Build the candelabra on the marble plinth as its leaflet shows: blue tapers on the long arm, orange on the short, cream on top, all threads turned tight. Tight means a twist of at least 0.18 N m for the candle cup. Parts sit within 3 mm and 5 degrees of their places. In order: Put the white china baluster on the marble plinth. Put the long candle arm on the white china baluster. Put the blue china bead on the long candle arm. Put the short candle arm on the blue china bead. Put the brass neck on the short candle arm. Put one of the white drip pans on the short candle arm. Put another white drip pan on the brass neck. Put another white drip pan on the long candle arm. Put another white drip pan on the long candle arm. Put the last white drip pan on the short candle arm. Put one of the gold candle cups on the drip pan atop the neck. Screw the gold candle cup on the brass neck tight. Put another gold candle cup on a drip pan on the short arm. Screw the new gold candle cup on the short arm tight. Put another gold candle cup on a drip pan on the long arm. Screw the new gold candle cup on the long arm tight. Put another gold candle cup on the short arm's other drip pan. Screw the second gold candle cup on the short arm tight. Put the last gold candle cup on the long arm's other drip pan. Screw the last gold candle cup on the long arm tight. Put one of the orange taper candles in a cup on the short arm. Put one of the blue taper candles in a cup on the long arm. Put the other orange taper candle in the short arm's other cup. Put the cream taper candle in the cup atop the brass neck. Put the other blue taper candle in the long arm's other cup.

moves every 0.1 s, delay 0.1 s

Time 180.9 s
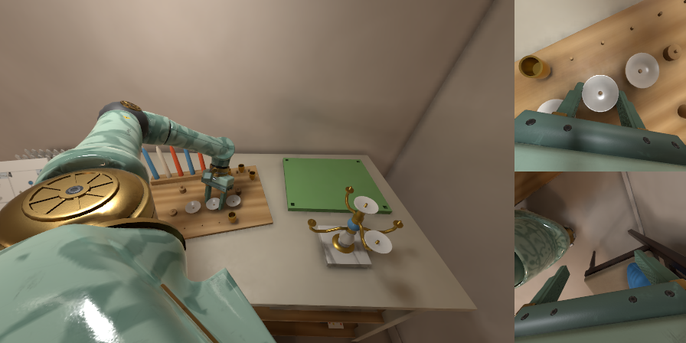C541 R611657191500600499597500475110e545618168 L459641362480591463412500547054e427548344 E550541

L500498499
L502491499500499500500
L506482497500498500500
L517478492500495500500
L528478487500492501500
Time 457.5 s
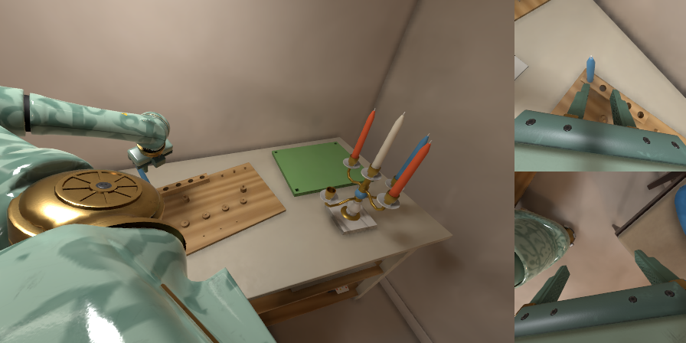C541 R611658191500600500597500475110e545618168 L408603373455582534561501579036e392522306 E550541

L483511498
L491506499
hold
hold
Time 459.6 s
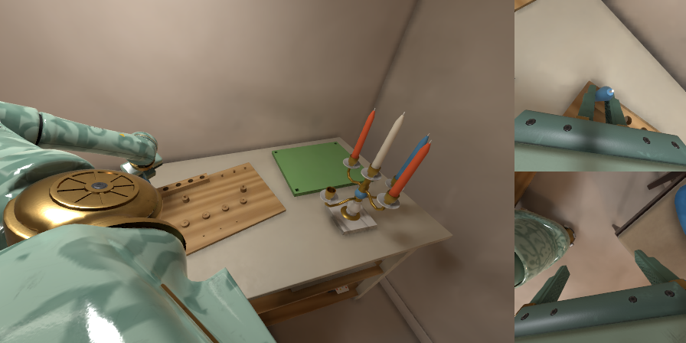C541 R611658191500600499597500475110e545618168 L395618377455582535561499579017e392527308 E550541

L500489500
L501478499e496494489
L505468498e495491485
L511462497499502499500e496488484
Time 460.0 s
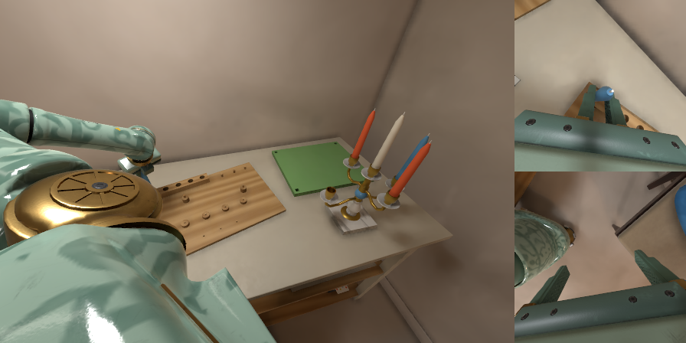C541 R611658191500600499597500475110e545618168 L396609376455582536561499579016e391525304 E550541

L524464497497506496500
L539470497495510494500
L548477498493512493500
L553482499492513493500e504499510
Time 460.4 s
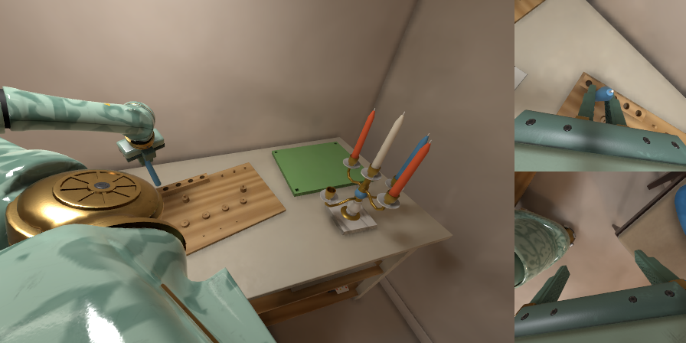C541 R611658191500600499597500475110e545618168 L411596375466587535571499571016e391520301 E550541

L555486498492514493500e505503514
L555489497492514494500e507504519
L555491496492515494500e509506522
L555492495491516494500e511508524
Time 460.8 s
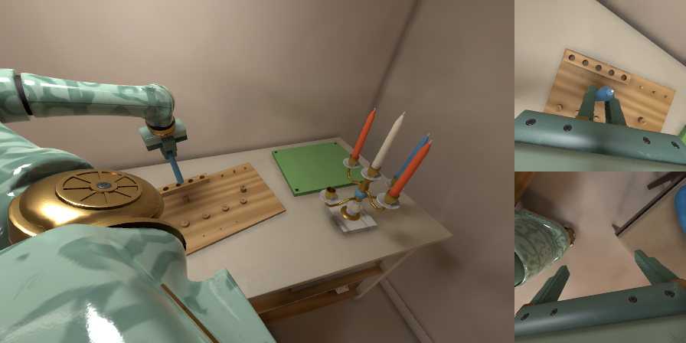C541 R611658191500600499597500475110e545618168 L434590374481593530584500554016e394522309 E550541

L554493494492516495500e513510526
L553493493492516496500e514512527
L552494492493517497500
L551494491494517498500
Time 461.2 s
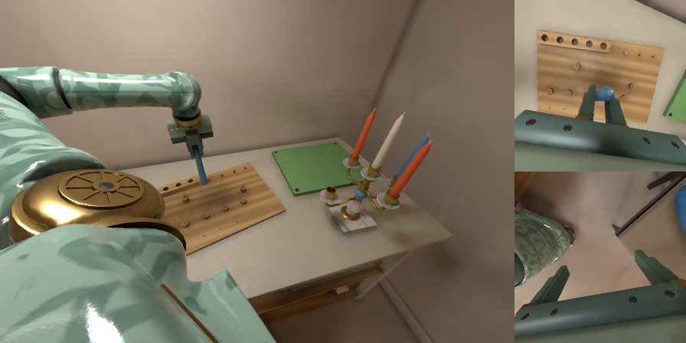C541 R611658191500600499597500475110e545618168 L455587372491597523594500535016e399525318 E550541

L550494490495517498500
L549494489496518499500
L549494488498518499500
L549494488500518499500
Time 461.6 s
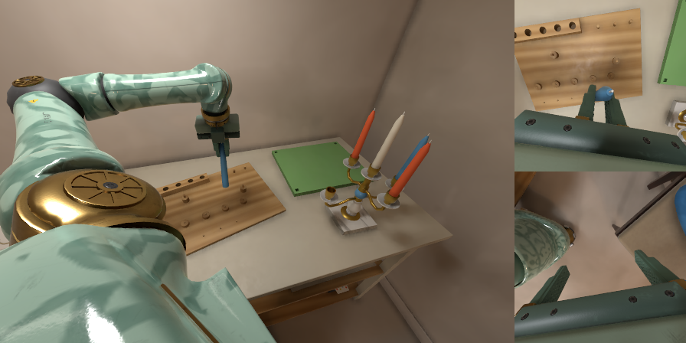C541 R611658191500600499597500475110e545618168 L476585367498598518600500508016e408532331 E550541

L548493487502518499500
L548493487503518499500
L548493486505518499500
L548493485506517499500e540518518
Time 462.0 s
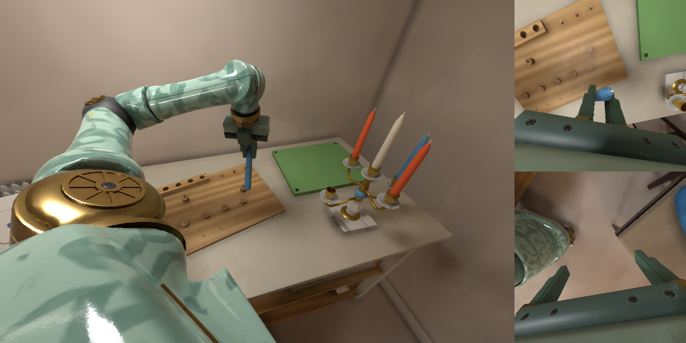C541 R611658191500600499597500475110e545618168 L500582361505597522598500478016e427547344 E550541

L548493483507517498500
L548492482508516496500
L549492480509516495500
L549491479509515495500
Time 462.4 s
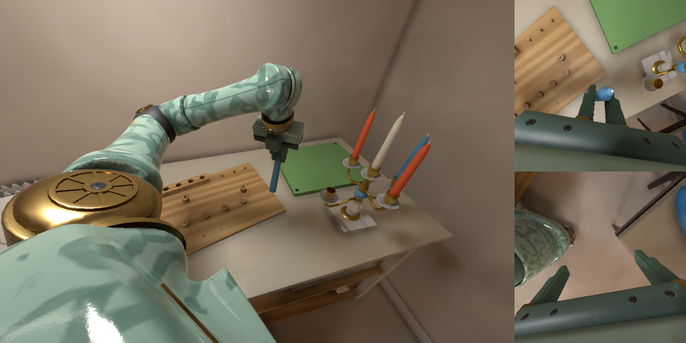C541 R611658191500600499597500475110e544618169 L518579355514594530591500458016e441551349 E550541

L549491478508515495500
L549491476508514494500
L547491475508513493500
L544490475507512493500
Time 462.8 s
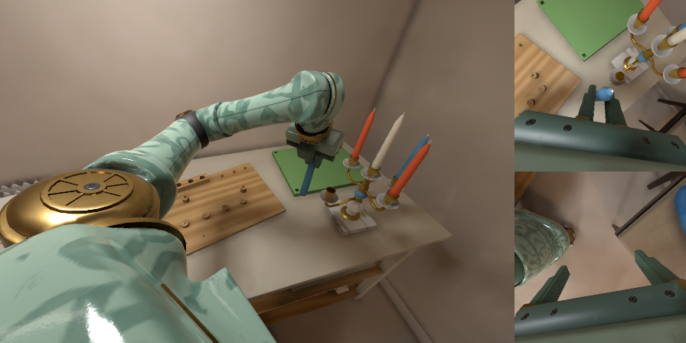C541 R611658191500600499597500475110e544618169 L543575344530588538578500437016e466556351 E550541

L538492477506511494500e537512493
L531493480504509495500
L524496485503506496500
L517497490503504497500
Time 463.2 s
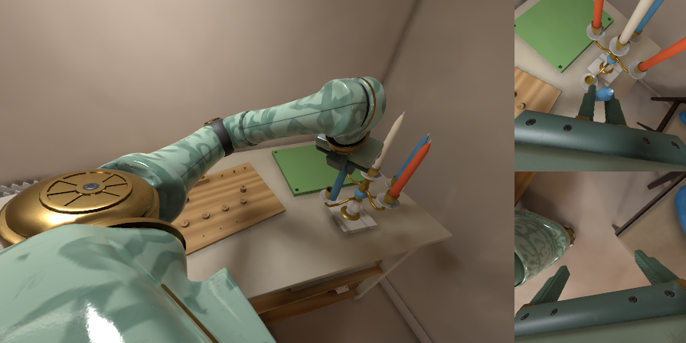C541 R611658191500600499597500475110e544618168 L557572336541582539569500428016e479559348 E550541

L509499494
L502500498500501499500
hold
L499499500
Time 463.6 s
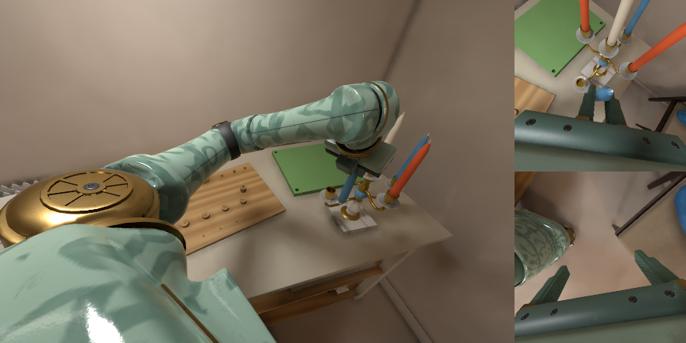C541 R611658191500600499597500475110e544618168 L559572334543581539567500426016e481561347 E550541

L500499502
L499501515
L497503529500501500500
L496505532
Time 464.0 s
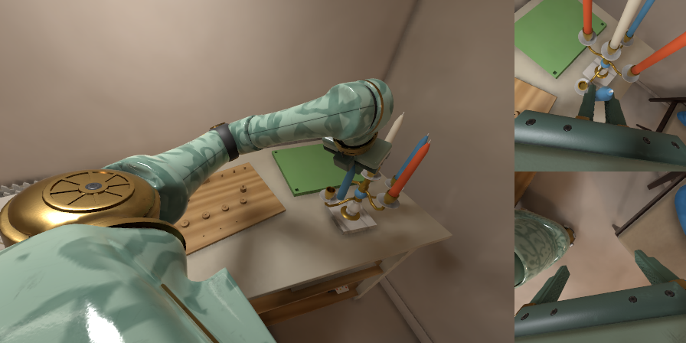C541 R611658191500600500597500475110e544618168 L559572341543582539567500426016e478563347 E550541

L496505527500500500500e489514498
L498506516
L499506508
L499506503
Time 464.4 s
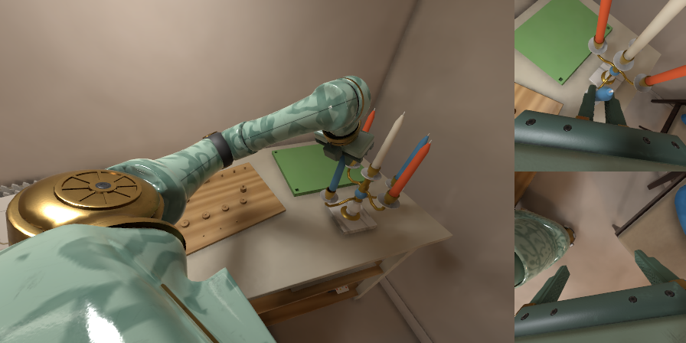C541 R611658191500600500597500475110e544618168 L558575348543582538567500425016e475567346 E550541

L499506501
L500506500
L500506499
L500504499
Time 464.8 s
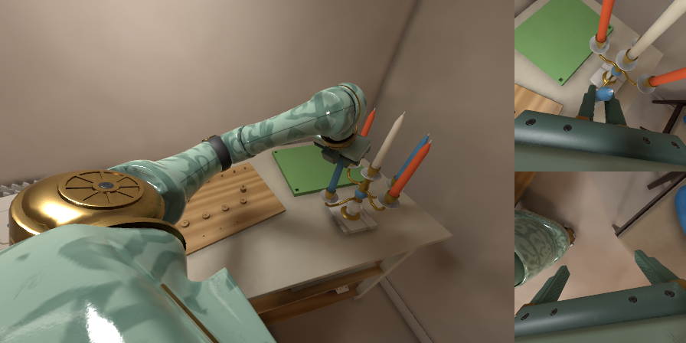C541 R611658191500600499597500475110e544618168 L558578349543582539567500426016e474570346 E550541

hold
hold
L499505499
L499510499
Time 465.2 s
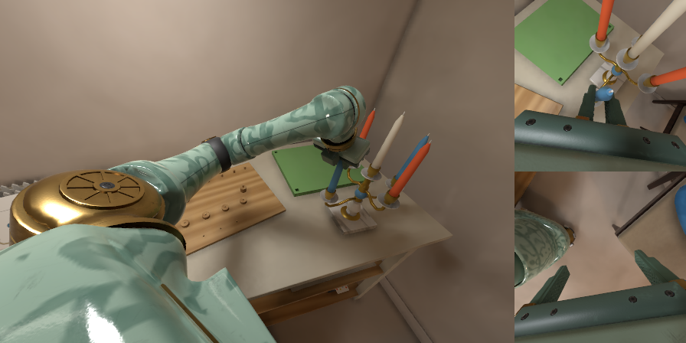C541 R611658191500600499597500475110e544618168 L558579349543582539567500426016e474570345 E550541

L500510500
L500507500
hold
hold
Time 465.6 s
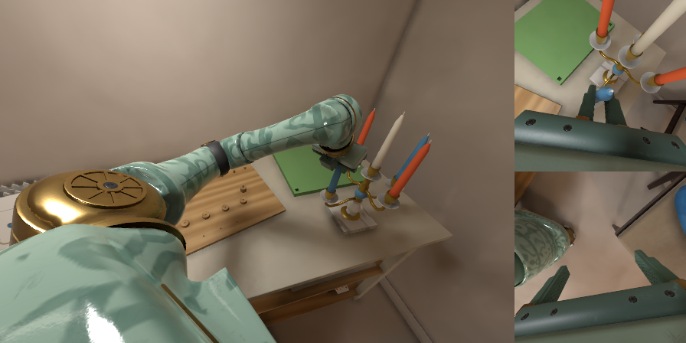C541 R611658191500600500597500475110e545618168 L558582349543581539567500426016e473572345 E550541

hold
L500503500499500501519
hold
L500502499500500500500
hold
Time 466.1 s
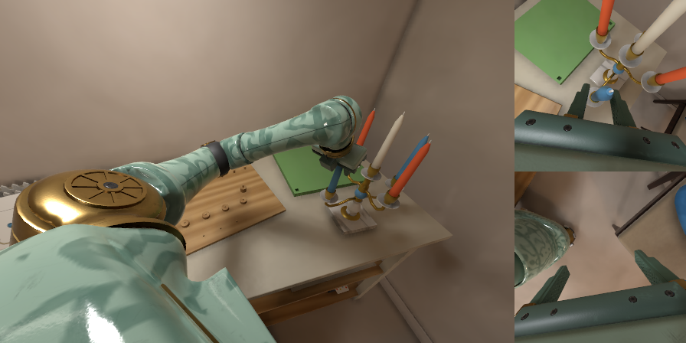C541 R611658191500600499597500475110e544618168 L558583349543582538567500426035e473573345 E550541

L498497499
L495490496
L490481492
L485472488
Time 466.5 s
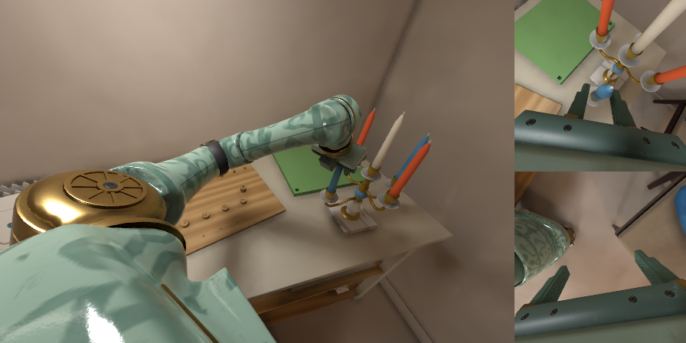C541 R611658191500600499597500475110e544618168 L557581348543582539567500426035e473572345 E550541

L482467485
L482467484
L484469486
L487475489
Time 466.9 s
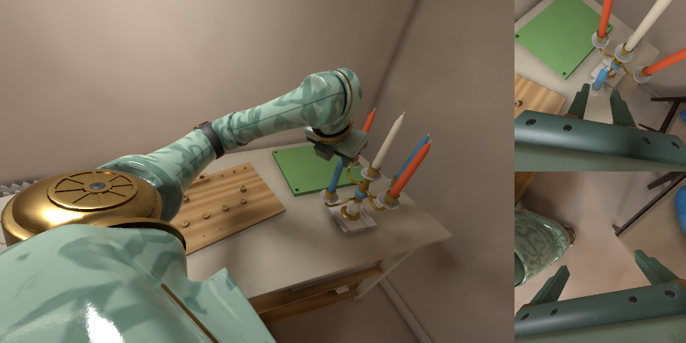C541 R611658191500600499597500475110e545618168 L550568342543581539567500426035e470560350 E550541

L490482492
L495490495
hold
hold
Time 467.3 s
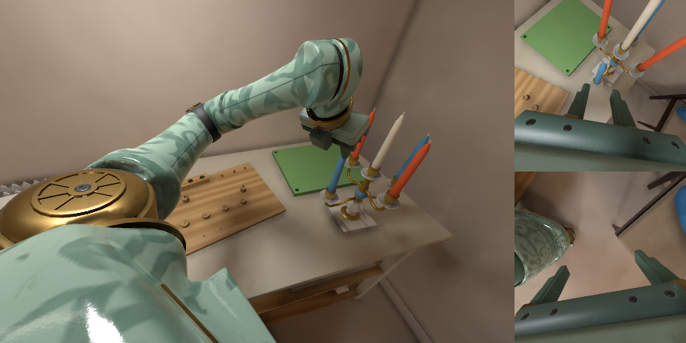C541 R611658191500600499597500475110e545618168 L546560338543581539567500426035e469551351 E550541

hold
hold
hold
hold
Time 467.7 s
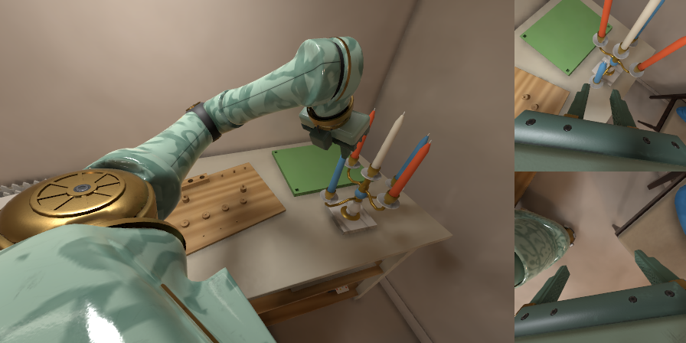C541 R611658191500600499597500475110e545618168 L546560338543582539567500426035e469551351 E550541

hold
hold
hold
hold
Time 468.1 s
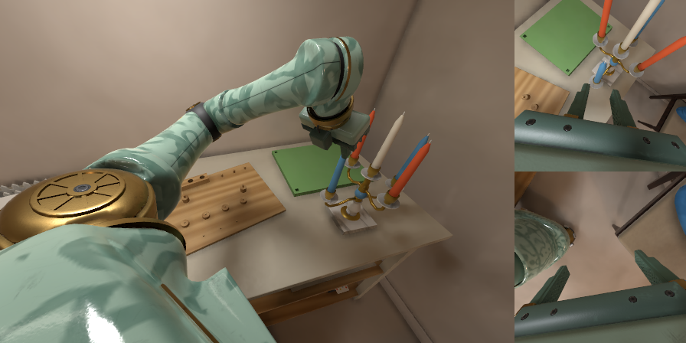C541 R611658191500600499597500475110e545618168 L546560338543582539567500426035e469551351 E550541

done
